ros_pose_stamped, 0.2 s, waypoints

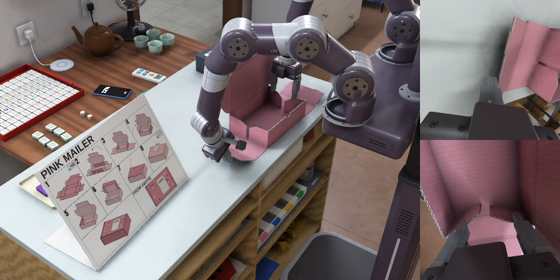R 401 -114 81, 2 0 -100, 100 -3 2, 77. L 384 268 38, -2 -49 -87, -5 -87 49, 0. Base. Camera -316 1322 1074, 47 -64 -61, -81 -59 -1
right_pose: {position: {x: 0.4006, y: -0.1141, z: 0.0815}, orientation: {x: 0.716, y: 0.698, z: 0.007, w: 0.004}}
right_gripper: {position: 0.0771}
left_pose: {position: {x: 0.3842, y: 0.2679, z: 0.0383}, orientation: {x: 0.967, y: -0.026, z: -0.003, w: 0.252}}
left_gripper: {position: 0.0000}
base: {forward: 0.0000, left: 0.0000, turn_left: 0.000}

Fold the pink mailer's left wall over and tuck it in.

right_pose: {position: {x: 0.3978, y: -0.1149, z: 0.0722}, orientation: {x: 0.714, y: 0.701, z: 0.002, w: -0.002}}
right_gripper: {position: 0.0783}
left_pose: {position: {x: 0.3828, y: 0.2461, z: 0.0623}, orientation: {x: 0.966, y: -0.026, z: -0.003, w: 0.257}}
left_gripper: {position: 0.0116}
